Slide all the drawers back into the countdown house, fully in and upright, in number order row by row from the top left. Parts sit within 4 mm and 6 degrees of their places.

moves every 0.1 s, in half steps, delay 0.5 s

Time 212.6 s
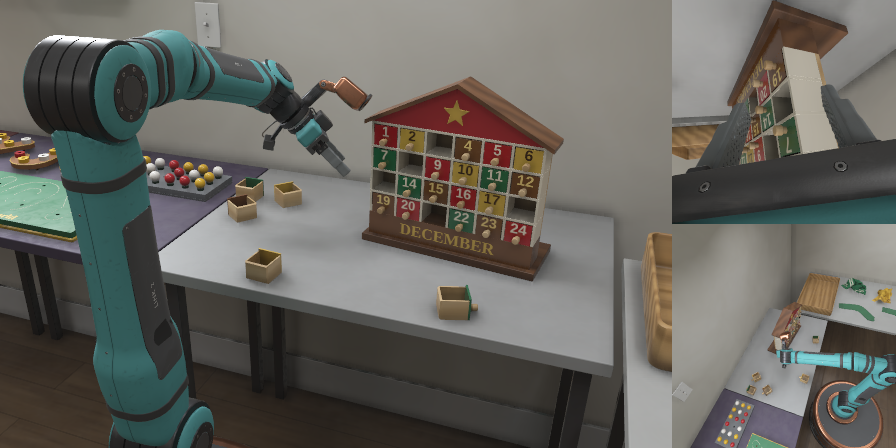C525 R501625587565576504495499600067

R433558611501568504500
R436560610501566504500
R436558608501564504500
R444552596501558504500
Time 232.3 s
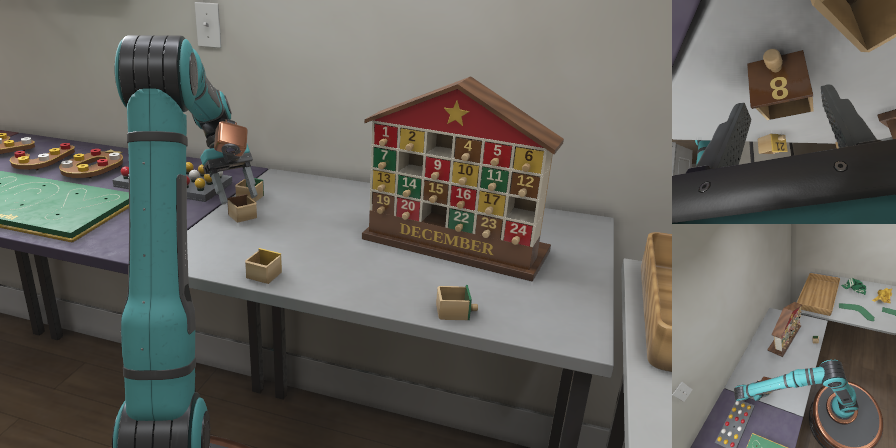C525 R444659615533579448584500554067

hold
R501498498502500501480
hold
hold
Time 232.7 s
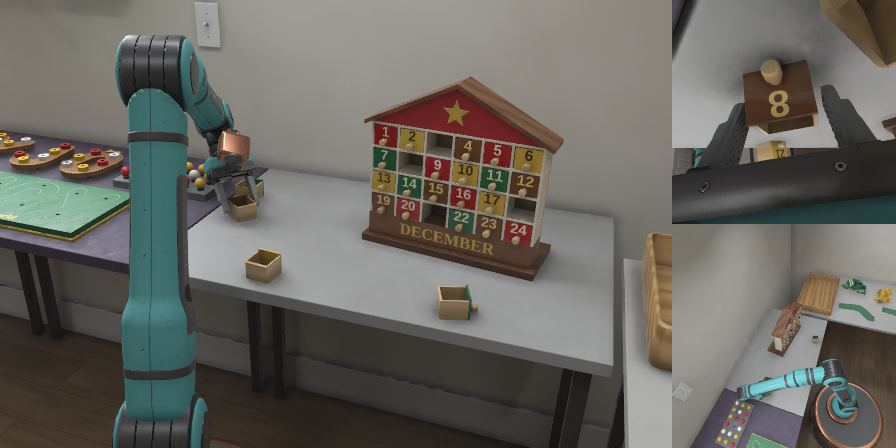C525 R445663613533579448584500554067

hold
hold
R501496498500500500495
hold
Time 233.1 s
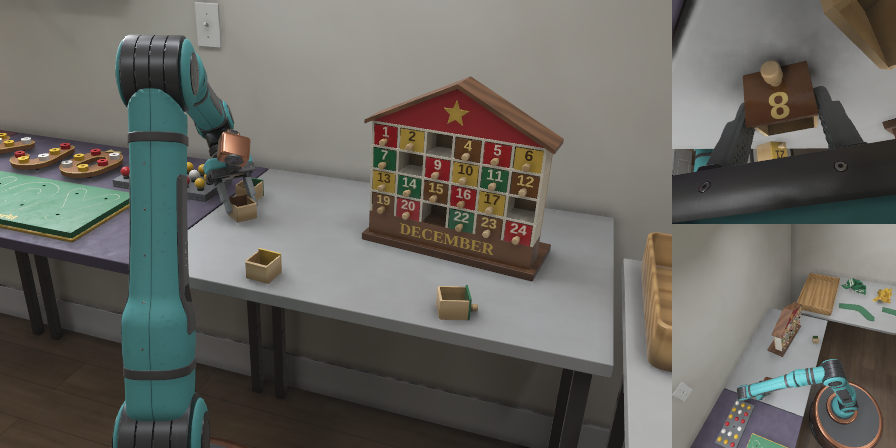C525 R445663613533579448584500554052

hold
R501498498
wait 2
R501478496500498500500
R507460492500496500500
R525450481500488500500
R547458465500480500500
R576472445500466500500
R596484430501456498500
R611492422501450498500
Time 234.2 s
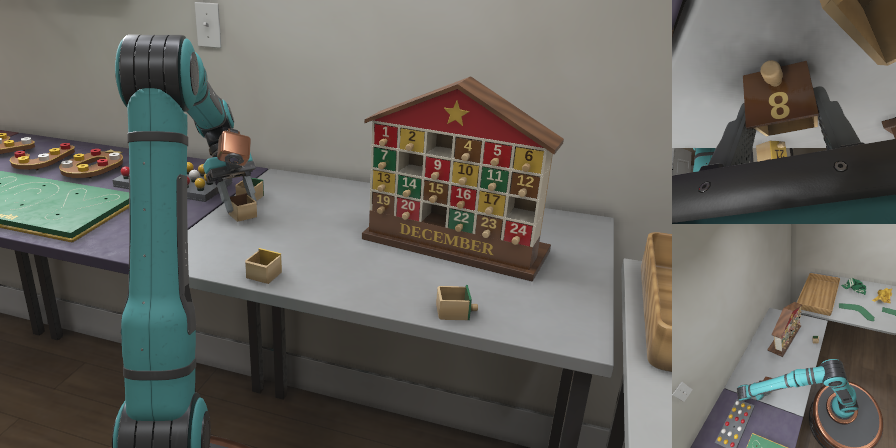C525 R445661613533579448584500554052

R614494419501448498500
R614496419501448498500
R612498420501448498500
R607502423501450498500
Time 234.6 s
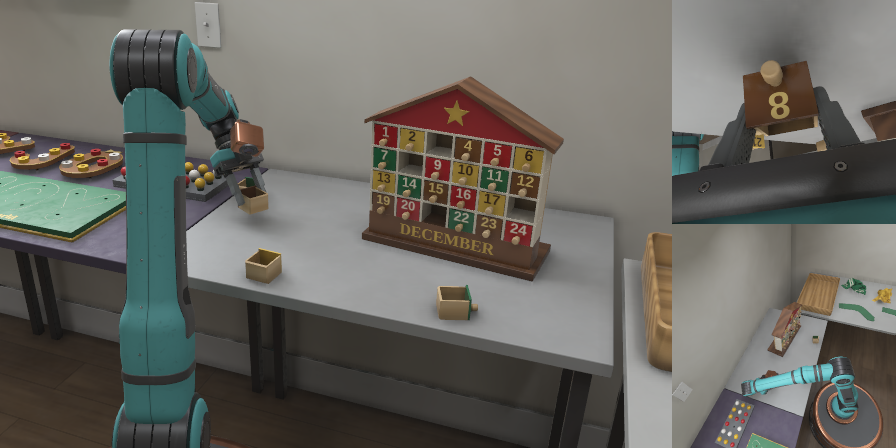C525 R457654604542579455573501569052

R598508430501454498500
R574522446501466498500
R547536465501478498500
R523540482
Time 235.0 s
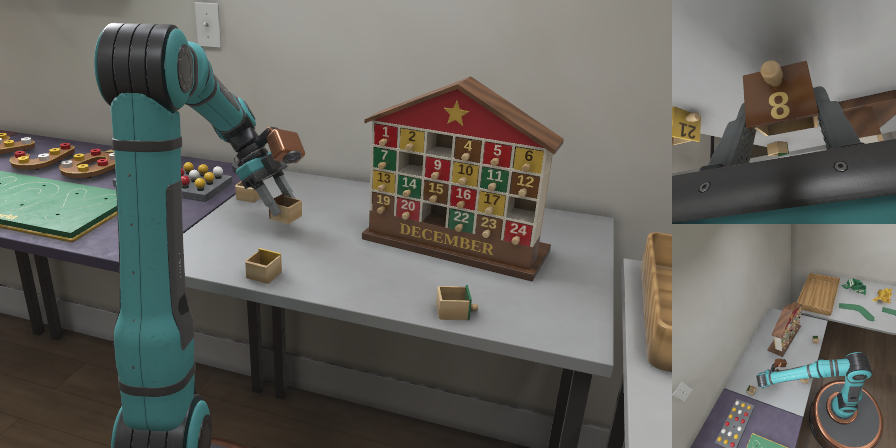C525 R478654590554579471547501588052

R509534492500496500515
hold
R501506498
hold
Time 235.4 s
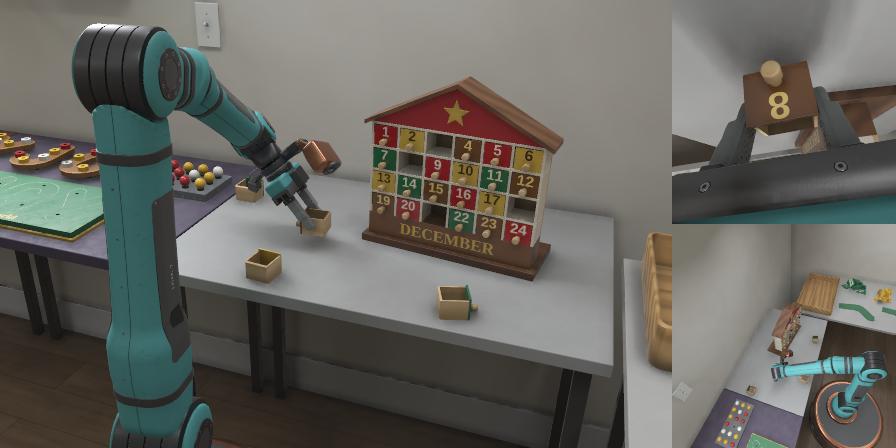C525 R491657580559579483526500596052

hold
hold
R492478499
R485454501
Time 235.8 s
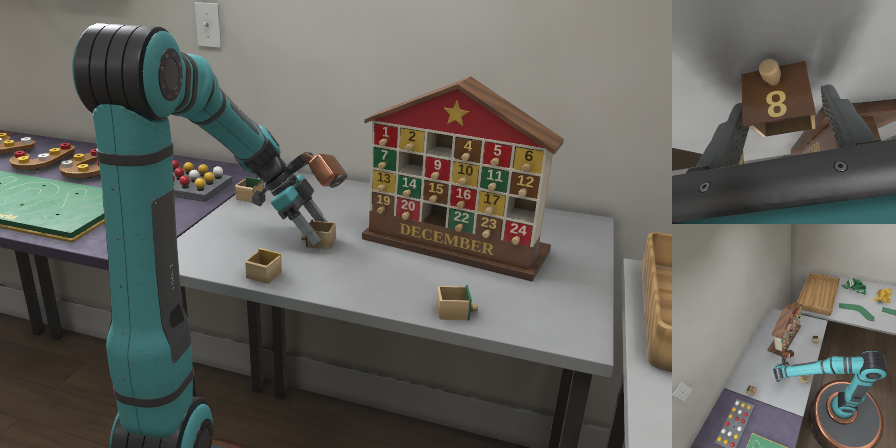C525 R493662579560579485523500597067

R476420503
R473402504501500498500
R476410503
R478438503501500498463
R471484505499500496500
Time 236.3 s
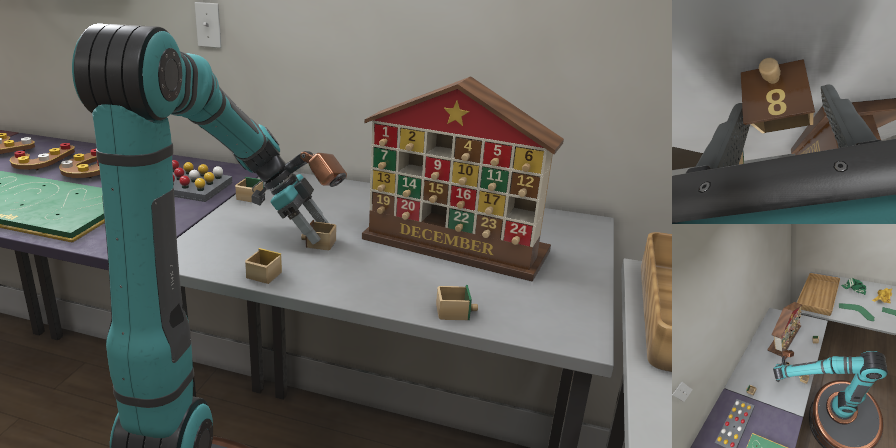C525 R493661579560579485524500597067

R462520509498500493500
R460540508
R464538507499500496500
R478524503
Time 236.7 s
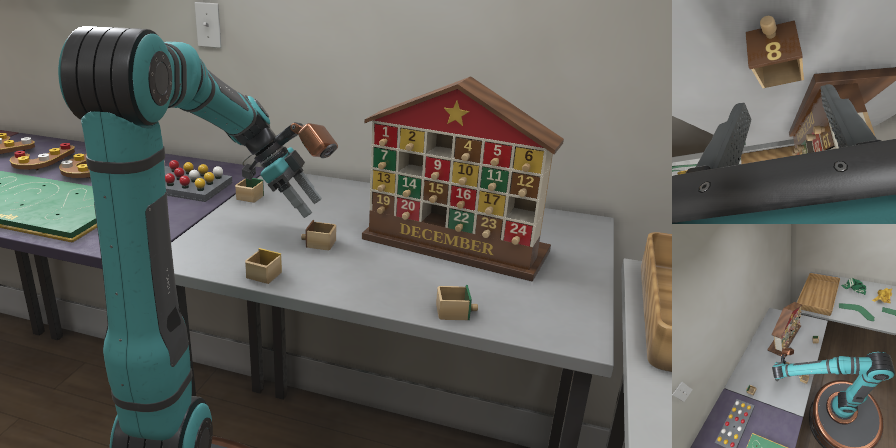C525 R488644580561578485523500597067

hold
hold
hold
R506516496500502500500
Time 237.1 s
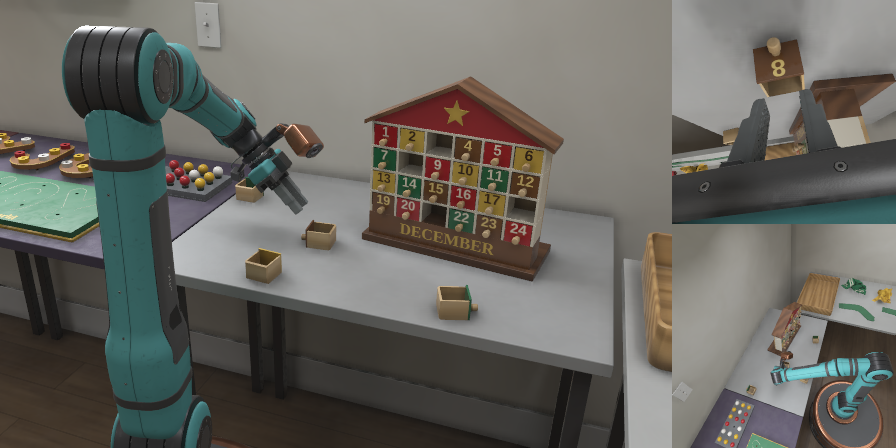C525 R481649582563576485523500597030

R511536493500504500500
R515552492500504500500
R517554493500504500500
R515548492
R512538495
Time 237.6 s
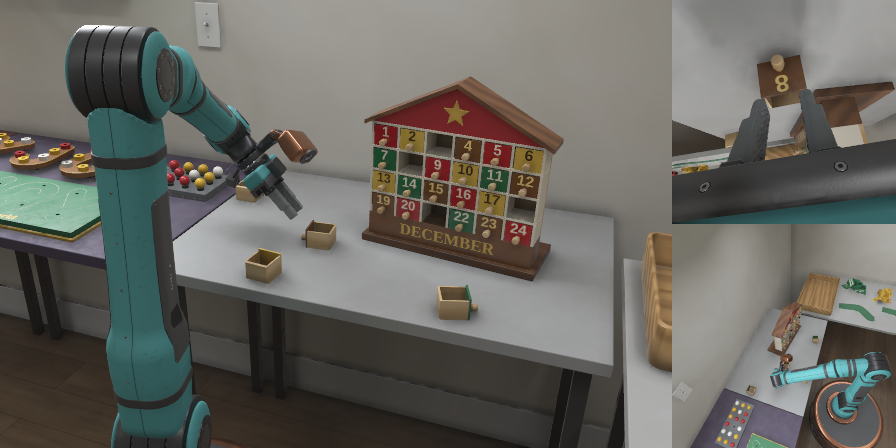C525 R480651582564575485523500597030

R508524494
R506516496
hold
hold
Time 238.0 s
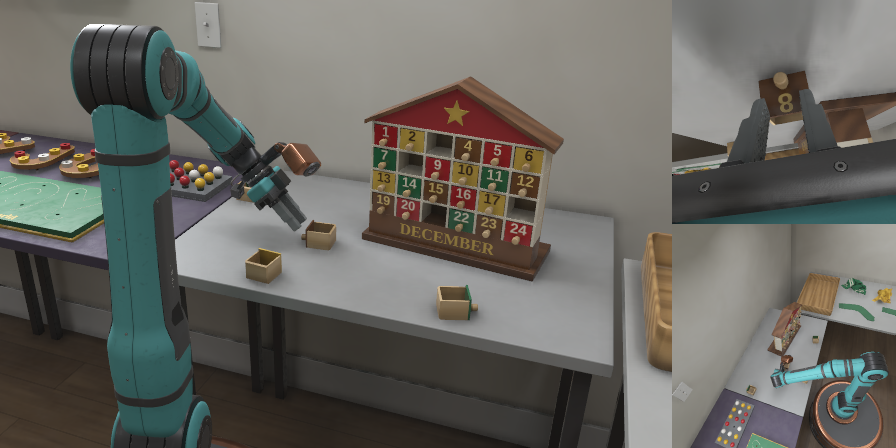C525 R482659581564575483526500597030

hold
R501498498500500500480
hold
hold
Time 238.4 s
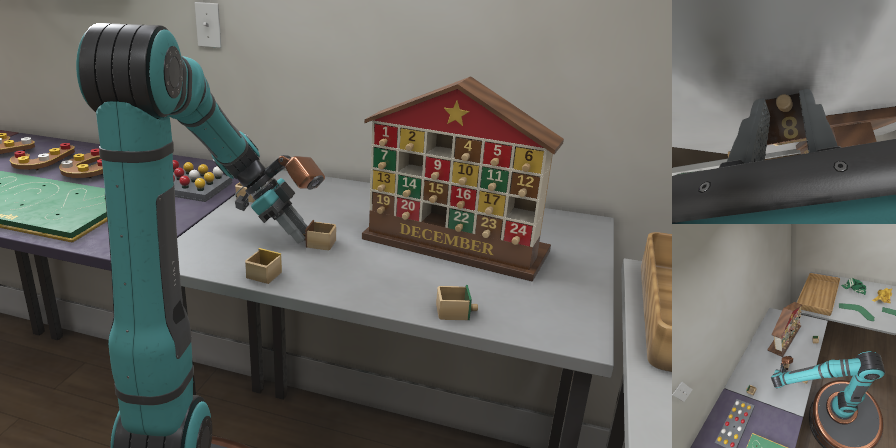C525 R484665580563575483526500596030

hold
hold
R501498498500500500497
R501498498500500500497
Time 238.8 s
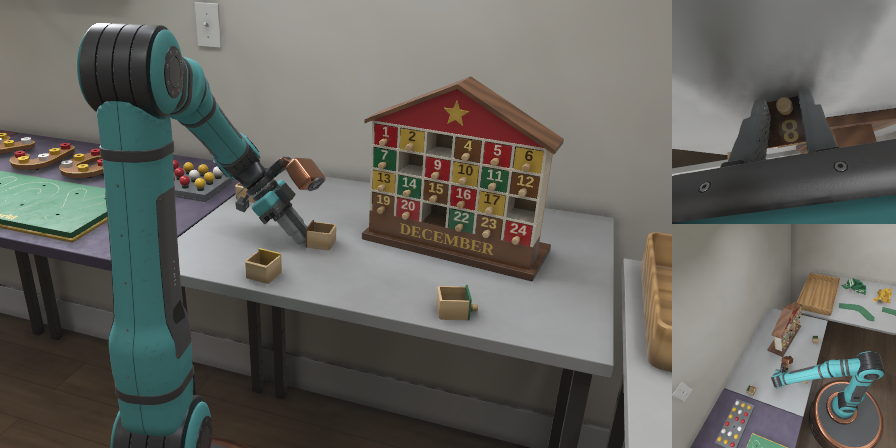C525 R484665581563575483526500597017

R501498498500500500505
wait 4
R497476497
R499452496500494500500
R514428481501480503500
R534422465501462504500
R554422448503444505500
R565428441503434503500
R570432438501430503500
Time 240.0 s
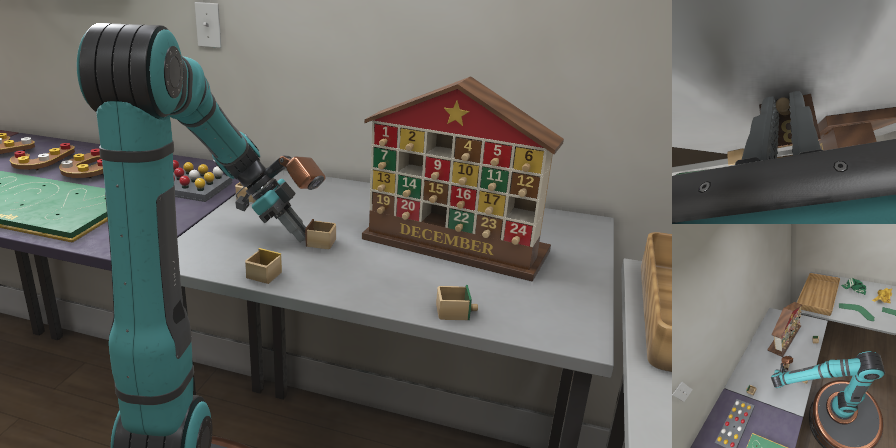C525 R484662580564575483525500597012

R568436440500432500500
R564442443501436498500
R559446447503440497500
R556452455503444497500
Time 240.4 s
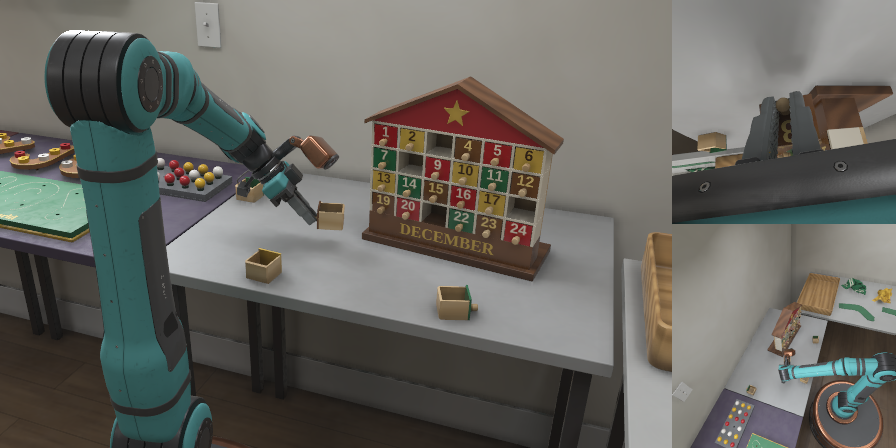C525 R491650574563577499501501600012

R554456463504450495500
R553458471504456495500
R552460477504460493500
R552462481506464494500
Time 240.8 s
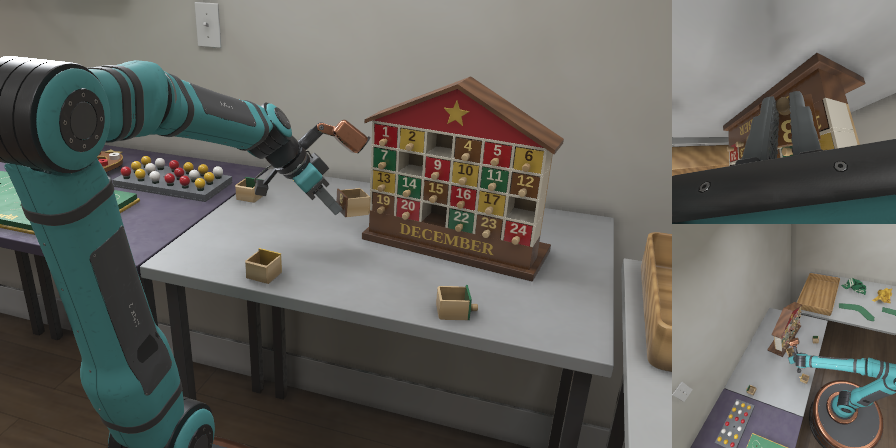C525 R503639564557578525460500591012

R554464484506466494500
R556464489506466496500
R556466490506466496500
R544474493506472496500
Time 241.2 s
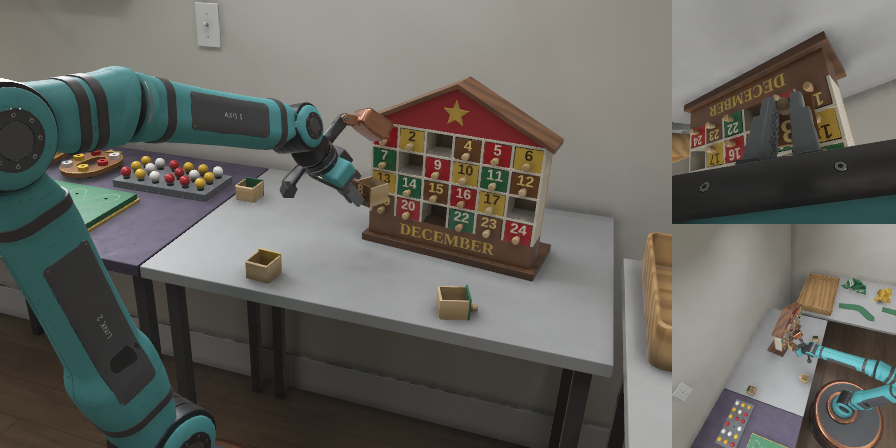C525 R513632557548576543433500575012

R533480494503478497500
R516488497503488499500
R507492498
hold
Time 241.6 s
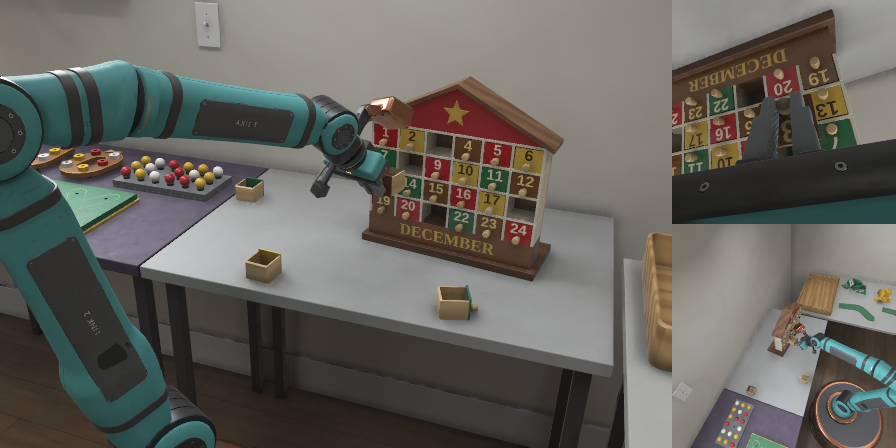C525 R524625555538573557417500556012

hold
hold
hold
hold
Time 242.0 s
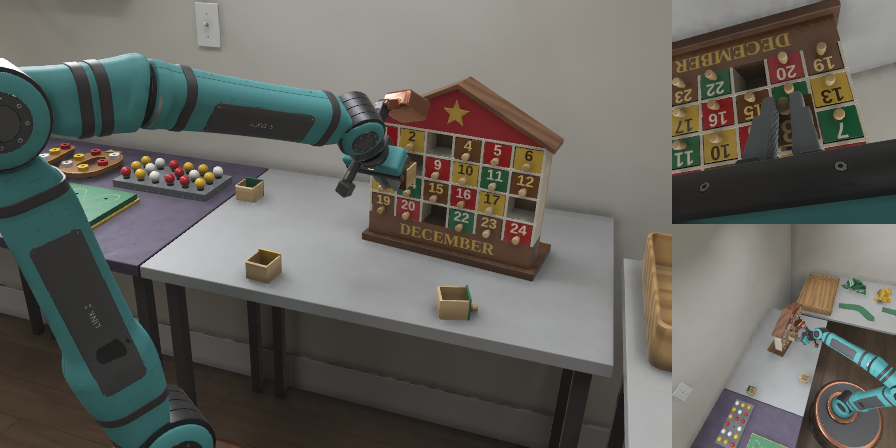C525 R528623554533572562412500548012

R496498499
hold
hold
R498498499
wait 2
R508498513
R516498530
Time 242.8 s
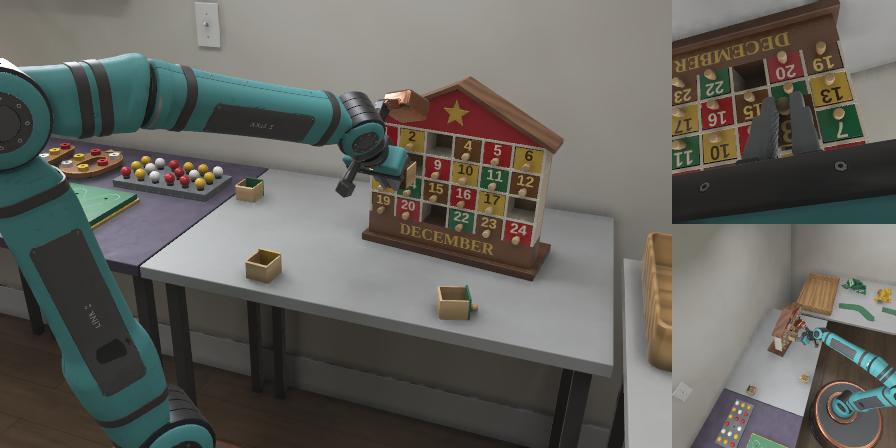C525 R528623554533571562412500548012

R524498543
R523498547501500498500
R523496545511500493500
R522496543521500488500
R519496540528498486500
R518496535526500485500
